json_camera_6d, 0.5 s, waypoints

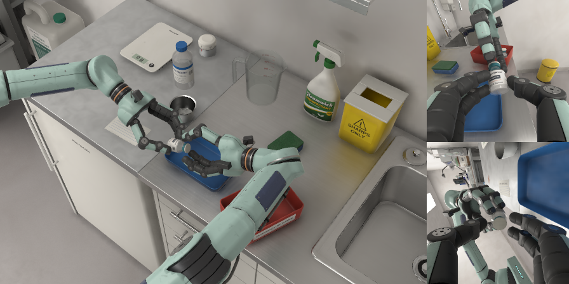R -62 16 1346, -82 -15 55, 19 85 50, 39, tips 0 -31 177, 15 30 179, -15 30 179. L -114 -1 1375, 73 68 -6, -62 62 -48, 27, tips 0 27 176, 15 -22 178, -15 -24 178. Camera 1202, -2 -62 -78
{"right": {"position": [-0.062, 0.016, 1.346], "rotation": [0.542, -0.511, 0.667, 0.186, 0.847, 0.498], "gripper": 0.039, "thumb": [0.000, -0.031, 0.177], "index": [0.015, 0.030, 0.179], "middle": [-0.015, 0.030, 0.179]}, "left": {"position": [-0.114, -0.001, 1.375], "rotation": [0.290, -0.382, -0.878, -0.623, 0.621, -0.476], "gripper": 0.027, "thumb": [0.000, 0.027, 0.176], "index": [0.015, -0.022, 0.178], "middle": [-0.015, -0.024, 0.178]}}

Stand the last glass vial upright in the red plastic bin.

{"right": {"position": [-0.069, 0.015, 1.350], "rotation": [0.545, -0.510, 0.665, 0.181, 0.846, 0.501], "gripper": 0.033, "thumb": [0.000, -0.028, 0.177], "index": [0.015, 0.026, 0.179], "middle": [-0.015, 0.025, 0.179]}, "left": {"position": [-0.113, -0.001, 1.374], "rotation": [0.291, -0.383, -0.877, -0.623, 0.620, -0.477], "gripper": 0.013, "thumb": [0.000, 0.016, 0.173], "index": [0.015, -0.015, 0.175], "middle": [-0.015, -0.013, 0.175]}}
